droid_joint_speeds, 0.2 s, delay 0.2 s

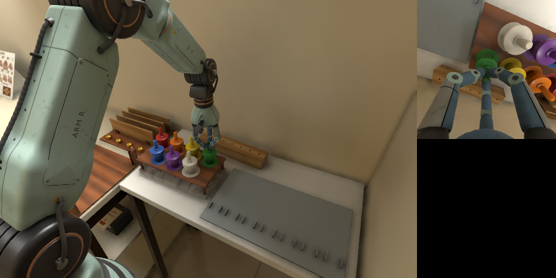R joints -12 26 100 -6 48 -74, 477 95 150, -1 -5 -100, 0 100 -5, 8, tips 0 -12 147, 9 5 146, -12 7 147. Torso joints 275. Base. Camera 11 -340 644, 59 55 -60, 65 -76 -5

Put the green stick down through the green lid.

[0.00, 0.00, 0.00, 0.00, 0.00, 0.00, 0.91, 0.000, -0.036, 0.010, 0.033, 0.017, 0.013, -0.043, 0.024, 0.015, 0.000, 0.000, 0.000, 0.00]
